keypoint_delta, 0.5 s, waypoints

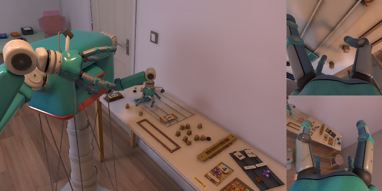R -101 278 609, 82 34 46, 44 15 -89, 126, tips 0 -73 123, 72 0 123, 0 72 123, -72 0 123. L 74 825 1335, -1 100 0, 57 1 -82, 66, tips 0 40 123, 96 0 108, 0 -40 123, -94 0 111. Base. Camera 898, 2 50 87, 100 -5 0

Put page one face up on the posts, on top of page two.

R500500500 L627520422497499502505501496t500500500i500500500m500500500r498500498 B500500500
